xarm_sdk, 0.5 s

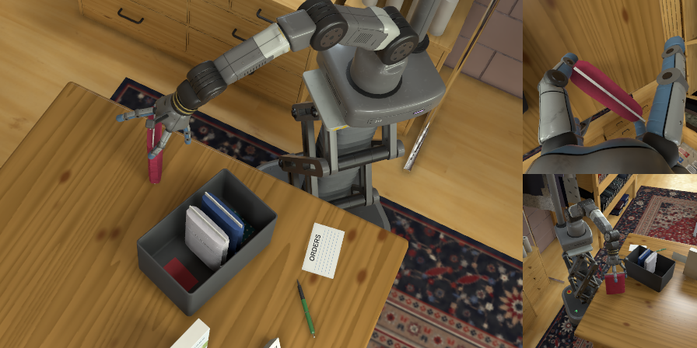R 73 -594 1106, -16 -46 -88, -95 32 1, 107, tips 0 -62 126, 86 0 117, 0 58 123, -86 0 117. Camera 967 -814 2554, -43 25 -87, 33 94 11
arm.set_servo_cartesian([73.2, -593.6, 1106.0, 179.6, -28.9, -108.4])
arm.set_gripper_position(719)
arm.move_thumb(0.0, -61.8, 125.5)
arm.move_index(85.9, 0.0, 116.7)
arm.move_middle(0.0, 58.2, 123.4)
arm.move_ring(-85.9, 0.0, 116.7)

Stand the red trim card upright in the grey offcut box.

arm.set_servo_cartesian([100.5, -558.1, 1201.9, 180.0, -28.7, -96.0])
arm.set_gripper_position(618)
arm.move_thumb(0.0, -51.5, 127.6)
arm.move_index(81.3, 0.0, 119.7)
arm.move_middle(0.0, 23.9, 120.6)
arm.move_ring(-81.3, 0.0, 119.8)
